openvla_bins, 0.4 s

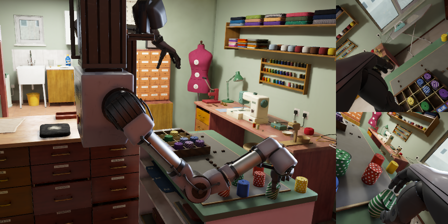R 434 293 1273, 1 87 49, 42 -45 79, 50, tips 15 14 124, 23 79 125, 5 80 125, -11 40 66, -27 38 59. L 2 -242 1673, -3 97 24, -94 5 -34, 96, tips 15 12 123, 26 -105 124, 5 -106 125, -16 -106 122, -40 -102 103. Base. Camera 1545, 3 -97 -24

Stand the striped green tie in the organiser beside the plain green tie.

128 131 129 128 128 128 116 128 126 128 128 123 128 128 123 128 128 128 128 128 128 128 128 128 128 128 128 128 255 128 128 128 128 128 128 128 128 128 128 128 128 128 128 128 128 128 128
